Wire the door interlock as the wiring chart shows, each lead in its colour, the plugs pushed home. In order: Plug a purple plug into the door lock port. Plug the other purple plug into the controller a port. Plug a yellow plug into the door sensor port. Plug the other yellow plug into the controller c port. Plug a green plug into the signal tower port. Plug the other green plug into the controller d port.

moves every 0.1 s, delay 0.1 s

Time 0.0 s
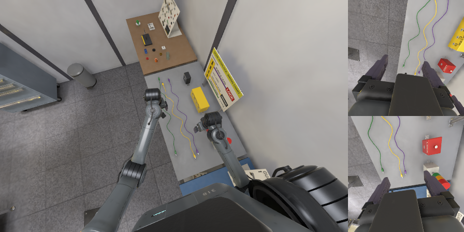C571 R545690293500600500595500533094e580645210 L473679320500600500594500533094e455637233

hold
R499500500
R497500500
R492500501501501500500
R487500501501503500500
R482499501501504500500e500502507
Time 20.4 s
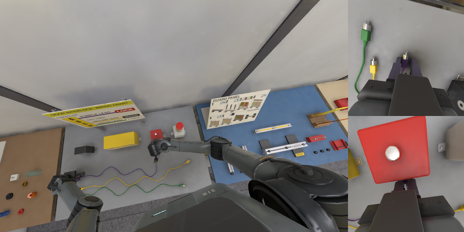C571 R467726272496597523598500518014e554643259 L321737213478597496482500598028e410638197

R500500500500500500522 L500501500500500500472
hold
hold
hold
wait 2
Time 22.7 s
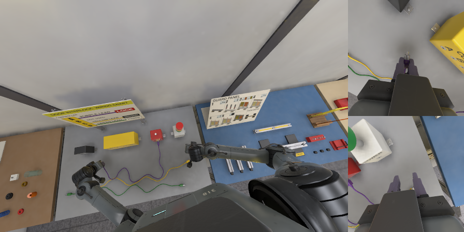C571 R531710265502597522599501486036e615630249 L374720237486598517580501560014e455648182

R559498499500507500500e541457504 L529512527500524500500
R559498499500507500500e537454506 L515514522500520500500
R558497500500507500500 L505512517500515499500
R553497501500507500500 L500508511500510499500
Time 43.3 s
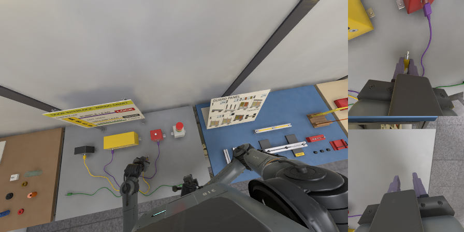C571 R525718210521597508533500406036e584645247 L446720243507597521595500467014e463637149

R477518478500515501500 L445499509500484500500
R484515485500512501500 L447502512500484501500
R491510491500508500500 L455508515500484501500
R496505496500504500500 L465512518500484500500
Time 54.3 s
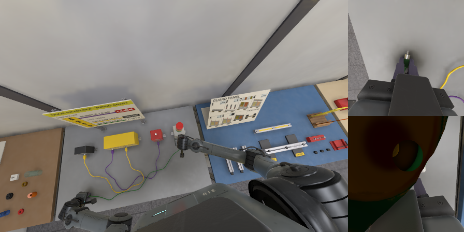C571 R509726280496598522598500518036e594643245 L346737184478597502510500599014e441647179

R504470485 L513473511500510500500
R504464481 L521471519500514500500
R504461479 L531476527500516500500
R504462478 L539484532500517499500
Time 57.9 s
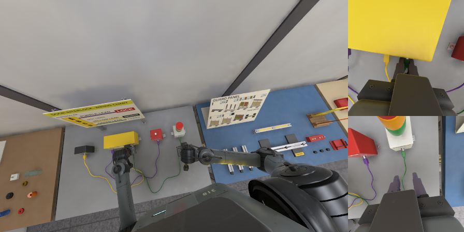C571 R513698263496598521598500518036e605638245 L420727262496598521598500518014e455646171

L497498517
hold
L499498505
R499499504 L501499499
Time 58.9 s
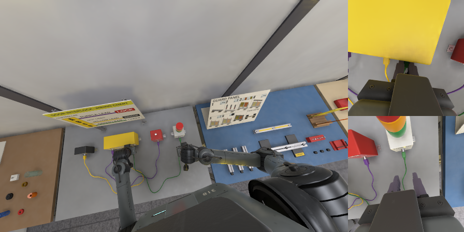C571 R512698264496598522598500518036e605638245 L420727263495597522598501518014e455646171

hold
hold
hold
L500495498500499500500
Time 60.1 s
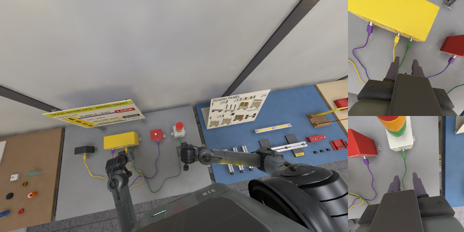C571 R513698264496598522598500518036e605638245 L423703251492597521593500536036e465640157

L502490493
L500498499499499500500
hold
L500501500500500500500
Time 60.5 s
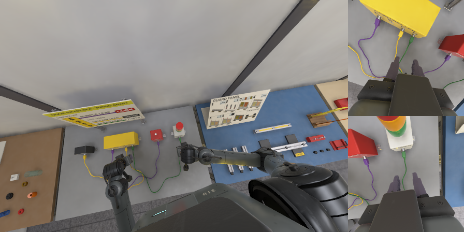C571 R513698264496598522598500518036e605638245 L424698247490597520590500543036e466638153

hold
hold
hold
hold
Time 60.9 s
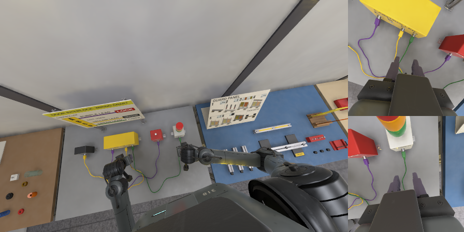C571 R513698264496598522598500518036e605638245 L424698247490597520590500543036e466638153

hold
hold
hold
hold
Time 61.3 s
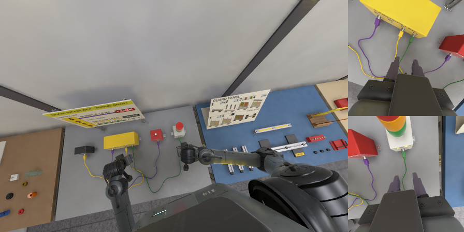C571 R513698264496598522598500518036e605638245 L424698247490597520590500543036e466638153

hold
hold
hold
hold
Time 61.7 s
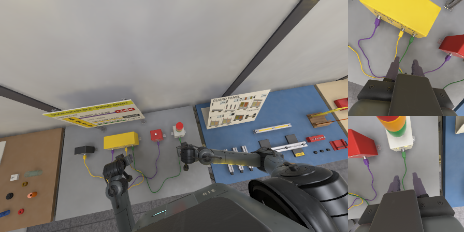C571 R513698264496598522598500518036e605638245 L424698247490597520590500543036e466638153

done
